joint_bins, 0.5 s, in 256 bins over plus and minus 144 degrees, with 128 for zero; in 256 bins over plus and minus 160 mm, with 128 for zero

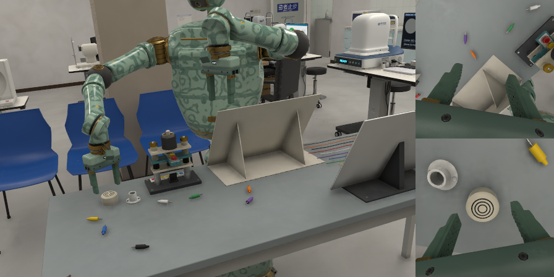R joints 85 33 -104 59 -111 80 -55, 585 -297 66, 1 0 -100, 85 -52 1, 71. L joints 100 18 -75 75 141 -136 -103, 537 96 343, 0 -1 -100, -51 -86 1, 62. Torso joints 356. Base. Camera 1590 268 603, -92 -19 -34, -18 98 -7

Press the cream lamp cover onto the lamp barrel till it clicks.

124 126 129 124 128 124 128 165 128 128 128 128 128 128 128 144 128 128 128 128
